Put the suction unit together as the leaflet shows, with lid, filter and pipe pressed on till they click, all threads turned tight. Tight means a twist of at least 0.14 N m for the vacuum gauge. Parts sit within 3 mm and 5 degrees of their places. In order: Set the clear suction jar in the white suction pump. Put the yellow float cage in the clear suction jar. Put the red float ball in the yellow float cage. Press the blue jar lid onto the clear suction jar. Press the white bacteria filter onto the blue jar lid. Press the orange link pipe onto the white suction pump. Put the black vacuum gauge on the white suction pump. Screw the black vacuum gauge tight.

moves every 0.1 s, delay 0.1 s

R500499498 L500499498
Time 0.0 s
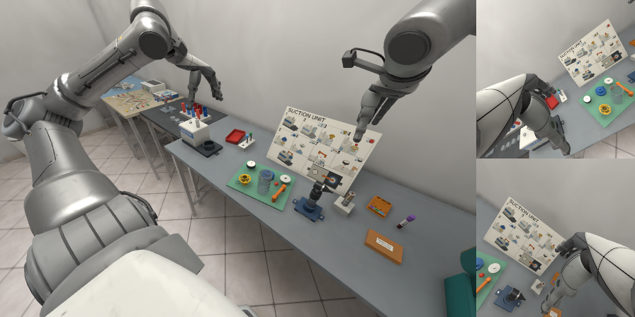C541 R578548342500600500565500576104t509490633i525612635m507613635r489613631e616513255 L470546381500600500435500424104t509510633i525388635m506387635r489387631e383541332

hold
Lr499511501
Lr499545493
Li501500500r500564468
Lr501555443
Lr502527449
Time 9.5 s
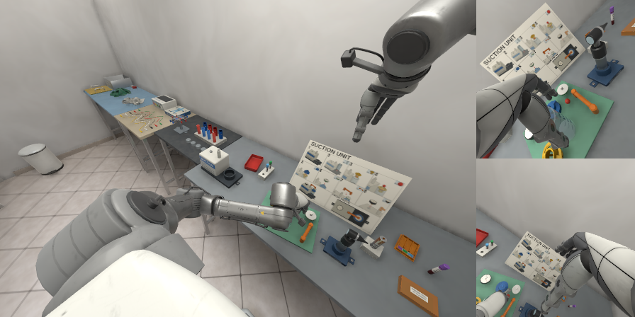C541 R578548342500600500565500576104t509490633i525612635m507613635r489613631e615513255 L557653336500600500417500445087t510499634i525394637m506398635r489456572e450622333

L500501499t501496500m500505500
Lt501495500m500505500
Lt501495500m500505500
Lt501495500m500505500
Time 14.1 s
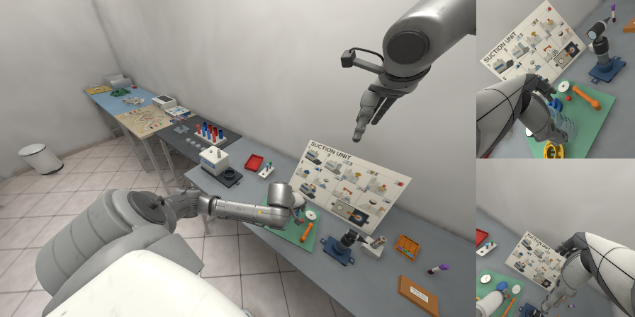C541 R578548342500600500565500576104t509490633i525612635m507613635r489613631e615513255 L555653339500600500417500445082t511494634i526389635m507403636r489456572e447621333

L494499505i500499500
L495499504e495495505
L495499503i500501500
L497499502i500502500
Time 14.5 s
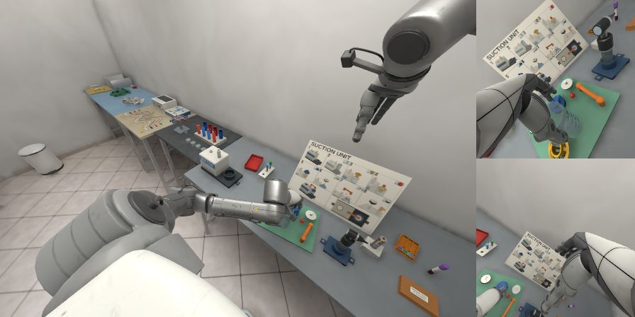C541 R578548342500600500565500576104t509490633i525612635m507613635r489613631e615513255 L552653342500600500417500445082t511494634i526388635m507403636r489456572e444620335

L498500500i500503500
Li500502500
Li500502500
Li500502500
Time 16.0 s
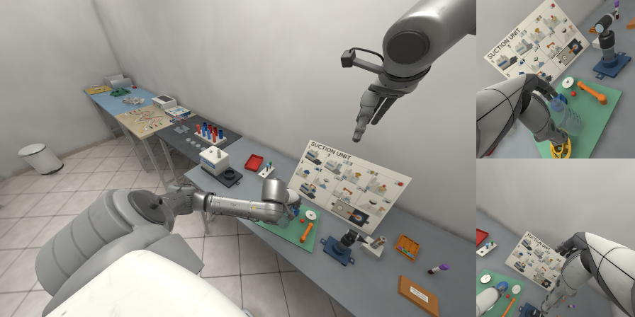C541 R578548342500600500565500576104t509490633i525612635m507613635r489613631e615513255 L551653343500600500417500445075t511494634i525401635m507405635r489456572e443620335

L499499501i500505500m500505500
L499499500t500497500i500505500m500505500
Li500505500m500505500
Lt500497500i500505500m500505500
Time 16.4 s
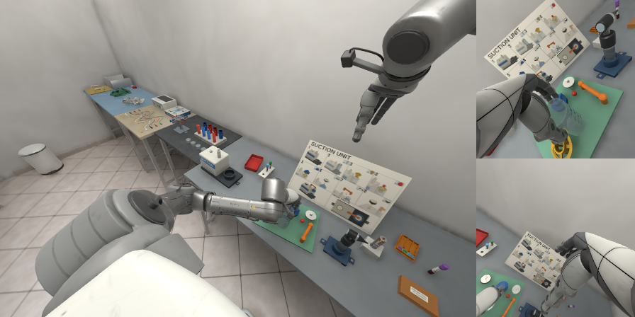C541 R578548342500600500565500576104t509490633i525612635m507613635r489613631e615513255 L551653343500600500417500445065t512490634i525408635m507411636r489456572e443619335

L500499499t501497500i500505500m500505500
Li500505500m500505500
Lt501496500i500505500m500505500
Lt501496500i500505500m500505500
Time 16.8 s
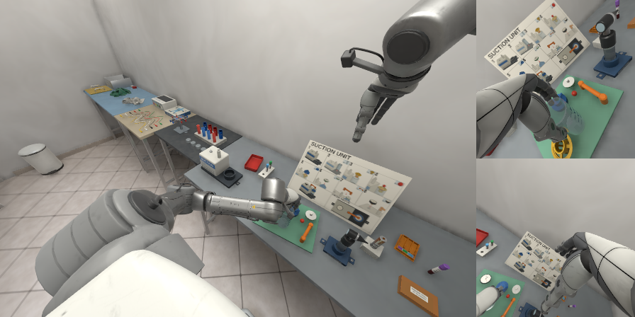C541 R578548342500600500565500576104t509490633i525612635m507613635r489613631e615513255 L551653343500600500417500445056t512488634i525414635m507417636r489456572e443619335

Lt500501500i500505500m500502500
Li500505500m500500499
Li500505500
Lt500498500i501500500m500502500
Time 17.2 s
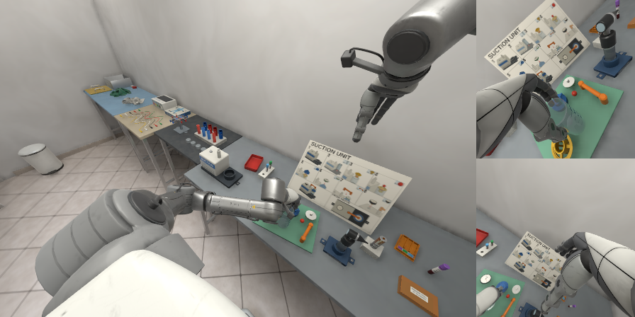C541 R578548342500600500565500576104t509490633i525612635m507613635r489613631e615513255 L551653343500600500417500445055t512489634i526419635m507418635r489456572e443619335

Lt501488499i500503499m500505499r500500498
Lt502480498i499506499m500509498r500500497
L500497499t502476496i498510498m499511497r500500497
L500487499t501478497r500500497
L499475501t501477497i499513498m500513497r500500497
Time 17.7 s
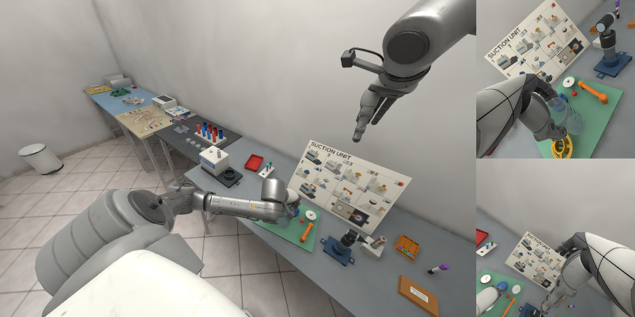C541 R578548342500600500565500576104t509490633i525612635m507613635r489613631e615513255 L551652343500600500417500445051t513486634i526418635m506419635r489456569e443619336

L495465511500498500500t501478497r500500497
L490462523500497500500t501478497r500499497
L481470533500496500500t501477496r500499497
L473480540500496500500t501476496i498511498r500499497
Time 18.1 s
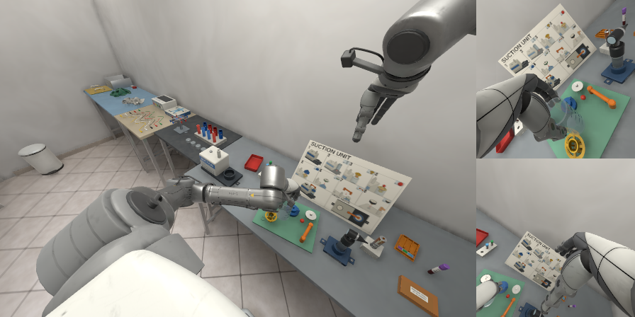C541 R578548342500600500565500576104t509490633i525612635m507613635r489613631e615513256 L548638351500600500418500442050t513486634i526420635m507420635r489455565e440611342

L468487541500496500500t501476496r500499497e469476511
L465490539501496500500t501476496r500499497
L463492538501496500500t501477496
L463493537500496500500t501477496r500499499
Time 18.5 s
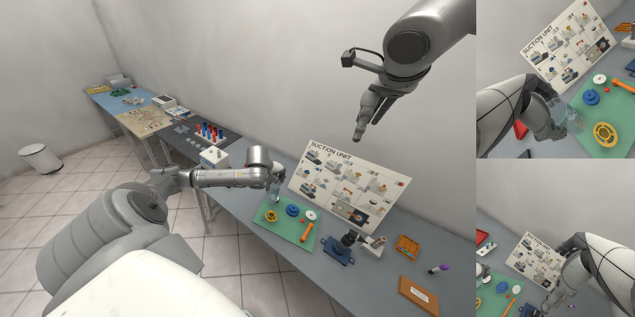C541 R578548342500600500565500576104t509490633i525612635m507613635r489613631e615513255 L534633369500600500422500437050t513486634i526419635m507420635r489454561e425601345

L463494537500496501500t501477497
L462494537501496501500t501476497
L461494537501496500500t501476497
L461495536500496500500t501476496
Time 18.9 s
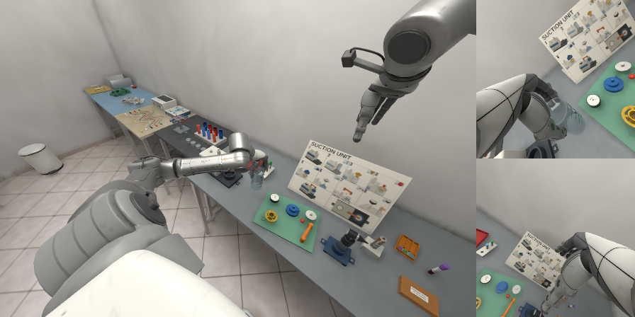C541 R578548342500600500565500576104t509490633i525612635m507613635r489613631e615513255 L517631386500600500426500433050t513486634i526419635m507421635r489453560e412592344

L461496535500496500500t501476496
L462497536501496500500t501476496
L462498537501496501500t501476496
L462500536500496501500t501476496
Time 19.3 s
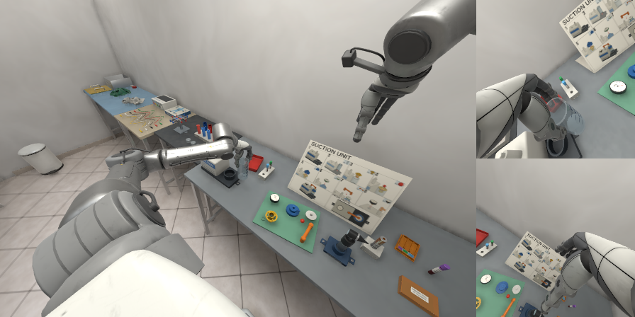C541 R578548342500600500565500576104t509490633i525612635m507613635r489613631e616513255 L500630403500600500430500429050t513486634i526419635m507420635r489453560e403584342

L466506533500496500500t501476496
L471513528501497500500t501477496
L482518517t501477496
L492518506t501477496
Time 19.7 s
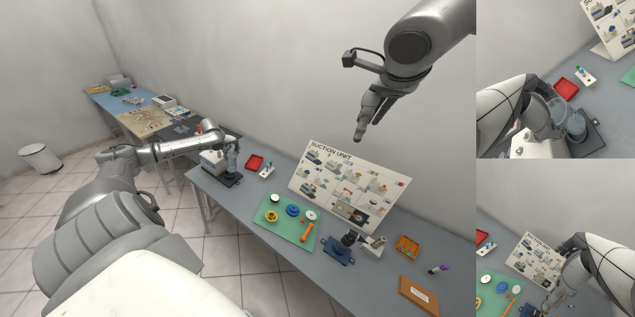C541 R578548342500600500565500576104t509490633i525612635m507613635r489613631e616513255 L486635417500600499433500426050t513486634i526419635m507420635r489453560e401582341

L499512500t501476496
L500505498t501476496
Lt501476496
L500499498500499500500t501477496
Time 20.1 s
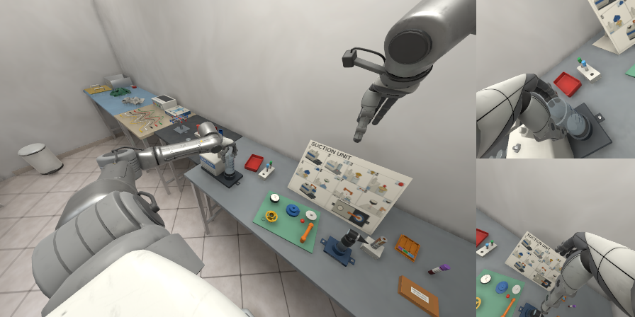C541 R578548342500600500565500576104t509490633i525612635m507613635r489613631e616513255 L485640418500600500433500426050t513486634i526419635m507420635r489453560e401584341

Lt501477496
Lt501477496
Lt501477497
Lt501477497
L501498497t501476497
